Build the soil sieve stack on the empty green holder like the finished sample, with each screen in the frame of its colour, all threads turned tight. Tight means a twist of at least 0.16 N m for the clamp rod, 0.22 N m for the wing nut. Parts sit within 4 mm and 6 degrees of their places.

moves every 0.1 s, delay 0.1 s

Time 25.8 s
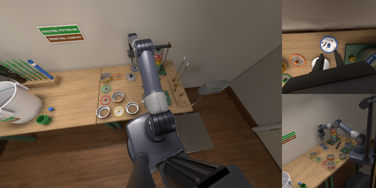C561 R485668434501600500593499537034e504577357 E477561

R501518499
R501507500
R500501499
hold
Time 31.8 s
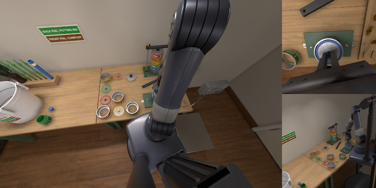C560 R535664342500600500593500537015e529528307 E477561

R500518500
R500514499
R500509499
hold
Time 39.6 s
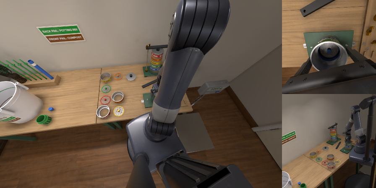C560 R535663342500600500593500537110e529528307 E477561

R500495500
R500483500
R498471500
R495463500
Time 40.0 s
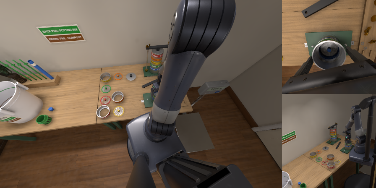C560 R535658342500600500593500537110e528526303 E477561

R488465501
R477479504
R465495507500500500460
R452507510500500500460
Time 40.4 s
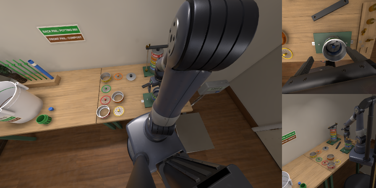C560 R527646343500600500593500537110e525523289 E477561

R442513512500500500460
R438516513500500501460
R436516513500500501460
R436515514500500501460
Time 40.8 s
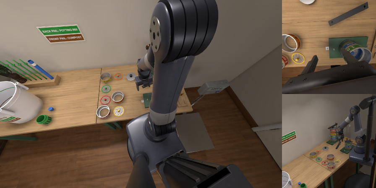C560 R502652348501600500593499537075e518525298 E477561

R436514514500500501463
R437514514
R437514514
R436514515
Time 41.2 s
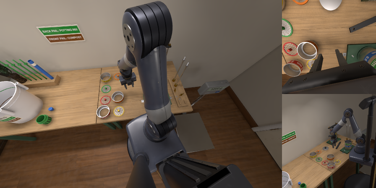C560 R474657355501600500593499537039e504531310 E477561

R437514515
R437515516
R437516517
R440516517
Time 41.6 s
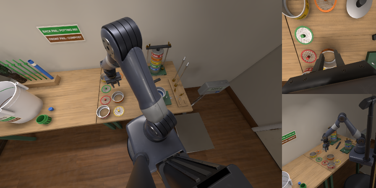C560 R446664361501600500593499537034e487541318 E477561

R443516517
R452516516
R464516513
R477515509
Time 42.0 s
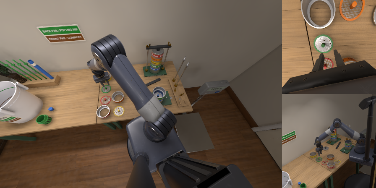C561 R423671368501600500593499537034e472556324 E477561

R488512505
hold
R501501500
hold
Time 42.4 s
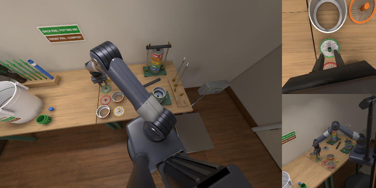C561 R418675370501600500593499537034e467563327 E477561

R501499500
R501503500
R503515499
R504524498
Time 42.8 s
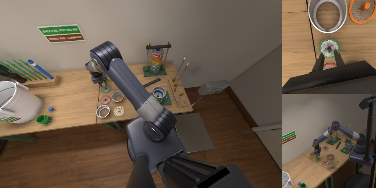C560 R418676370500600500593499537034e467564327 E477561

R503525499
R502519499500500501474
R501509500
hold
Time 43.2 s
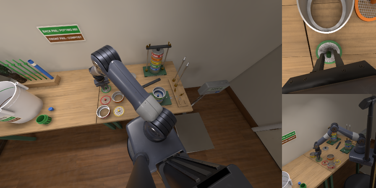C561 R419686370500600500593500537027e465569329 E477561

hold
hold
hold
R503495499
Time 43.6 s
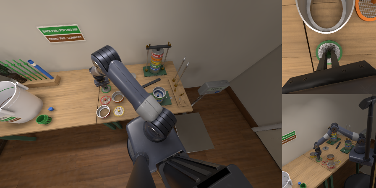C561 R418686370500600500593500537015e465569330 E477561

R508485497
R517475495
R532468492
R544468488
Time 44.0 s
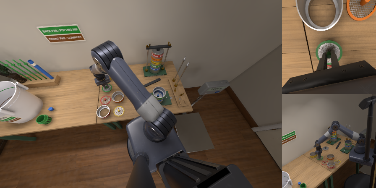C561 R424679369500600500593500537015e468563328 E477561

R553469485
R556473485
R559476485
R560477485
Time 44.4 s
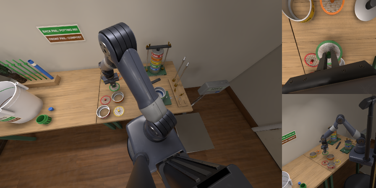C560 R446666363499600500593501537015e482546322 E477561

R560478486
R559480486
R561481487
R562482487
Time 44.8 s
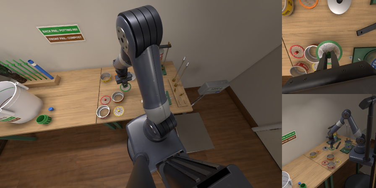C560 R472657356499600500593501537015e499534313 E477561

R561483488
R562484488
R563486487
R563489487
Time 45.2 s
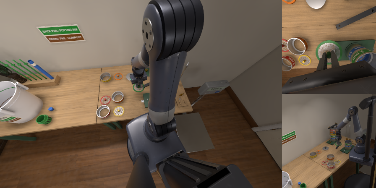C560 R499650351499600500593501537015e515526302 E477561

R562492486
R559494486500500498500
R551497488
R540501491
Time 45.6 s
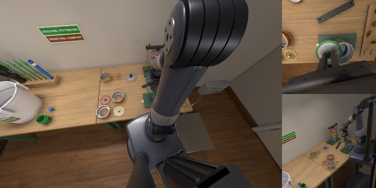C560 R525647344499600500593501537015e523523291 E477561

R527506494
R516507497
R507504499
hold
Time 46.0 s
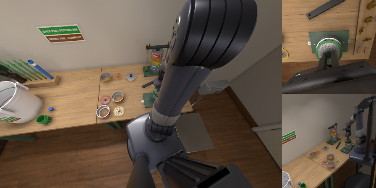C560 R535649342500600500593500537015e526523291 E477561

hold
R500503501
R500505501
R500506501
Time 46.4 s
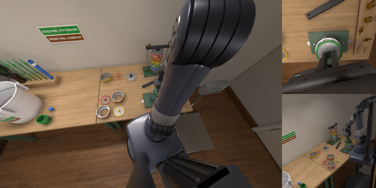C560 R535650342500600500593500537015e526523292 E477561

R500507500
R500512500
R500516500
R500518500
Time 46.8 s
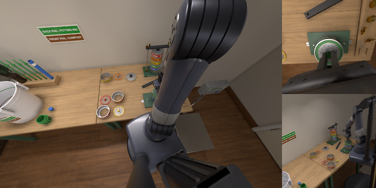C560 R535655342500600500593500537015e527524296 E477561

R500518500
R500514500
R500509500
hold
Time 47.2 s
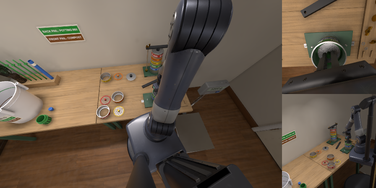C560 R535662342500600500593500537015e529527305 E477561

hold
R500501499500500500519
hold
hold
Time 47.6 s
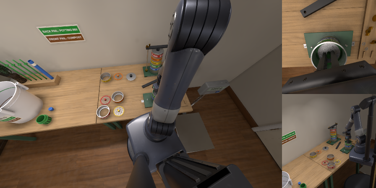C560 R535662342500600500593500537019e529527306 E477561

hold
hold
hold
R501498500
R500487500
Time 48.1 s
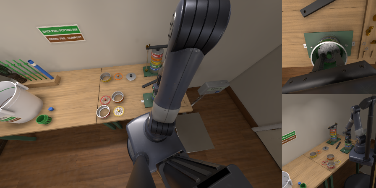C560 R535662342500600500593500537034e529527306 E477561

R499476500
R496470500
R491470501
R479481506
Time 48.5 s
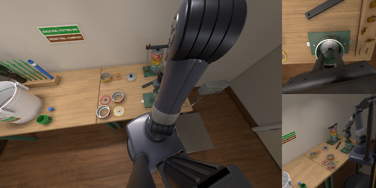C560 R533652342500600500593500537034e527524296 E477561

R466494513500500501540
R454503520500500501540
R446507525500500500540
R444509527500500500540
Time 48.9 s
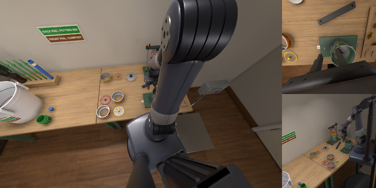C560 R517649349500600500593500537049e523524295 E477561

R443510528500500501540
R443510528500500501540
R443509529500500501539
R442509529
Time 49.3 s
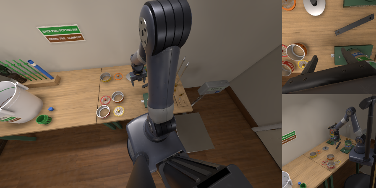C560 R492653361501600500593499537085e513529309 E477561

R444509529
R444509529
R443509529
R443509529
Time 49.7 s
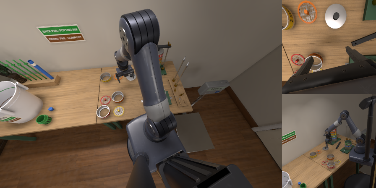C560 R467657374501600500593499537110e499538321 E477561

R444509529
R443509528
R444509527
R445510527
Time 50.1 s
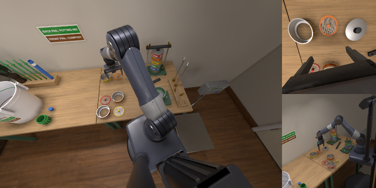C561 R442661386501600500593499537110e485551330 E477561

R447512525
R454515521
R464518516
R479517510
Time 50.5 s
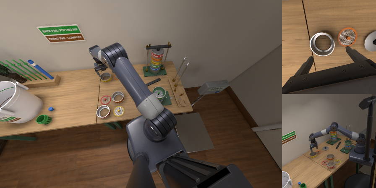C561 R420667396501600500593499537110e472572338 E477561

R491516505
R498509502
R500502500500499501500
hold
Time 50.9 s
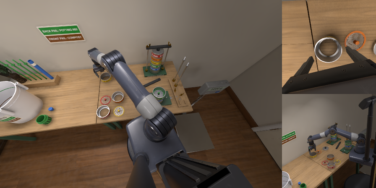C561 R415673399500600500593500537110e468582340 E477561

hold
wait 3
R502498499
hold
hold
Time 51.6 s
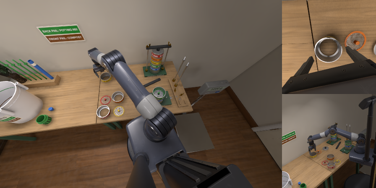C561 R415672398500600500593500537110e468581340 E477561

hold
R500512501
R499525502
R499528501
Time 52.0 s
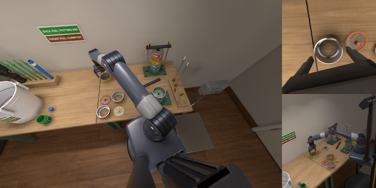C561 R415676399500600500593500537110e467583341 E477561

R500522500501500500481
R501512499
hold
R501499500
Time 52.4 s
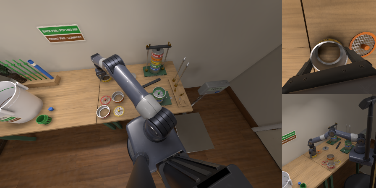C561 R415684399500600500593500537101e466589342 E477561

R502497499
R505488496
R511477493
R523471484
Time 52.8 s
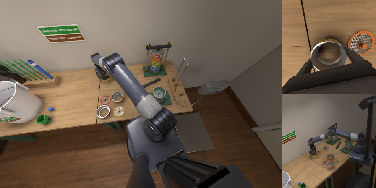C561 R416681398500600501593500537100e467587342 E477561

R536469475
R546471470
R551475469
R554478469
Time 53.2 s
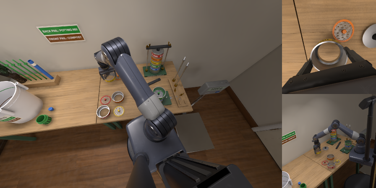C561 R432669387500600501593500537100e475564335 E477561

R556479471
R557479474
R558479477
R558480479
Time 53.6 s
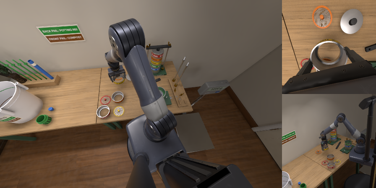C561 R456660375499600501593500537100e489545326 E477561

R558480480
R559480481
R561481482
R560483482
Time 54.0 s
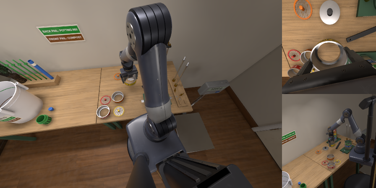C560 R481652366499600501593500537100e505533315 E477561

R560484481
R560486479
R560489476
R558493474
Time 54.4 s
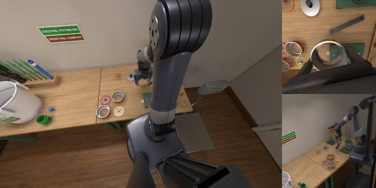C560 R507645357499600501593501537100e518526302 E477561

R555497473
R547500474
R538504477
R527507484
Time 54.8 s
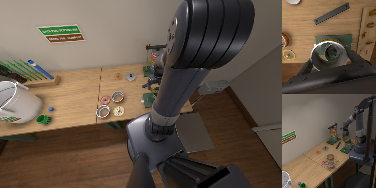C560 R529645345499600501593501537100e524523290 E477561

R517508490
R508505496
hold
hold
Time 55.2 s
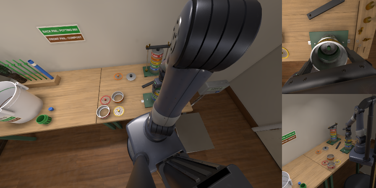C560 R535648341500600500593500537100e526523289 E477561

R500499500
R500500500
R500502500
R500504501
R500505500
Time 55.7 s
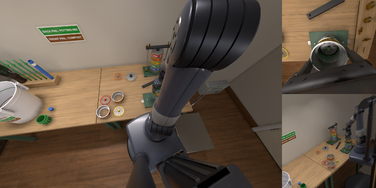C560 R535648342500600500593500537100e526523290 E477561

R500506500
R500507500
R500507500
R500507500
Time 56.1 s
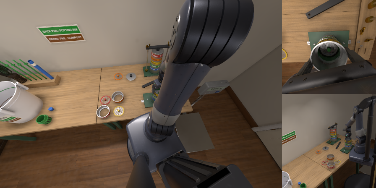C560 R535651342500600500593500537100e527524293 E477561

R500506500
hold
hold
hold
hold
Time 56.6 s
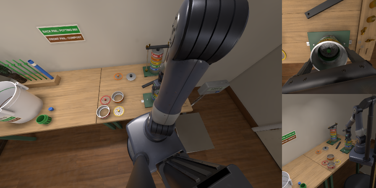C560 R535653342500600500593500537100e527524296 E477561

R500501500
R499501500
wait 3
R500502500500500500510
hold
hold
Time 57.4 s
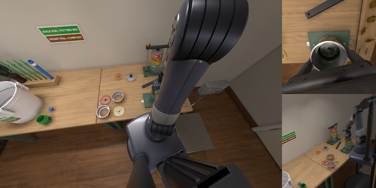C560 R535653342500600500593500538101e527524296 E477561

hold
R500493500
R500481500
R500468498
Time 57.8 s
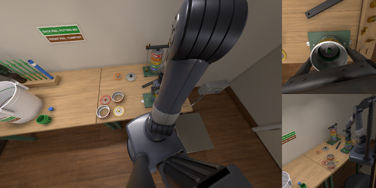C560 R534653342500600500593500538110e527524295 E477561

R498458495
R493458491
R485468486
R472483483499500500460
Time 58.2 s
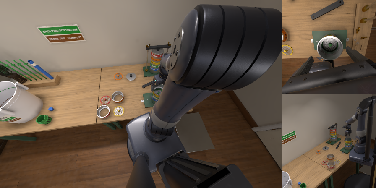C560 R533636340500600501593500538110e524522277 E477561

R458496482499500500460
R447503483500500501460
R441508484500500501460
R439512486499500501460
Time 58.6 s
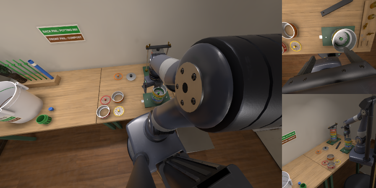C560 R516632332500600500593499537092e525523266 E477561

R440516487499500501460
R439521487500500501461
R441525487
R445529487
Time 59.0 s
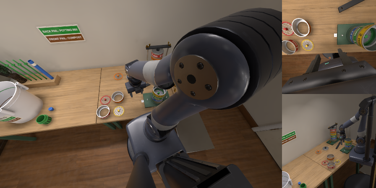C560 R489639326501600500593499538056e524522276 E477561

R448534486
R451539485
R456542486
R465543488
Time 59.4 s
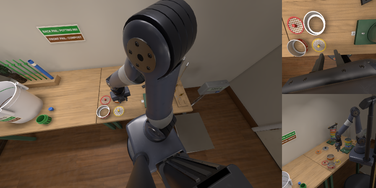C560 R467653320501600501593499537035e504525291 E477561

R474541490
R483535494
R493525497
R498515499
